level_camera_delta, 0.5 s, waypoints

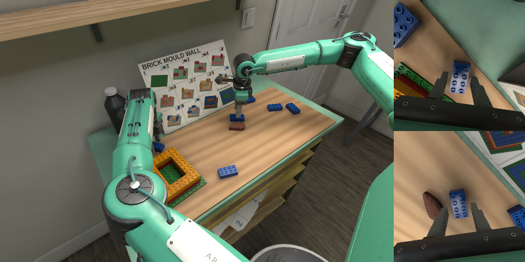R 158 542 675, 0 100 -1, 7 1 100, 44. L -186 565 513, 0 100 0, 31 0 95, 44. Camera 600, -3 70 72, 100 4 0

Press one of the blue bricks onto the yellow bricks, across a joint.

R500500500 L500504500500500501476
